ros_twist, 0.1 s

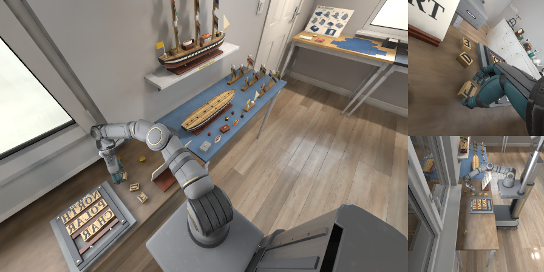R 495 111 33, 0 0 -100, -83 56 0, 48, tips 13 9 105, 18 69 106, 3 70 106. Base. Head -48 50. Camera -8 101 696, 43 -49 -76, -75 -67 0

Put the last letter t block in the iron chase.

twist: {linear: {x: 0.002, y: 0.004, z: -0.009}, angular: {x: 0.00, y: 0.00, z: 0.00}}
gripper: {position: 0.046}
thumb: {thumb_x: 0.001, thumb_y: 0.009, thumb_z: 0.000}
index: {index_x: 0.000, index_y: -0.014, index_z: 0.000}
middle: {middle_x: -0.005, middle_y: -0.012, middle_z: 0.001}
cmd_vel: {linear: {x: 0.000, y: 0.000}, angular: {z: 0.00}}
head: {pan: 0.00, tilt: 0.00}
